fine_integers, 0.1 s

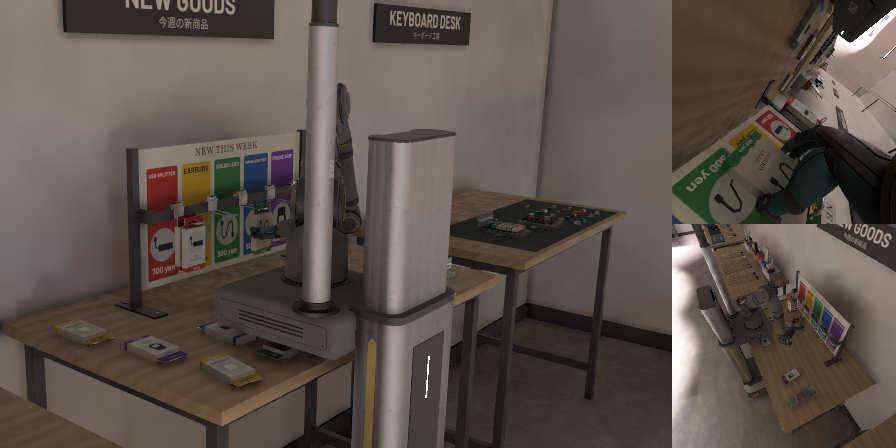R 364 -180 156, 98 0 -17, 0 100 0, 53, tips 12 6 105, 19 70 106, 3 71 105. Base. Camera -901 1277 622, 57 -79 -22, -81 -59 3
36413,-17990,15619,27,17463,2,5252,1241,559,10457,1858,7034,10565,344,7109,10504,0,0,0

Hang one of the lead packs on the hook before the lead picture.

38464,-17967,15601,35,17465,-7,3785,1329,2141,10359,1740,6041,10434,350,6624,10428,14,-1,0
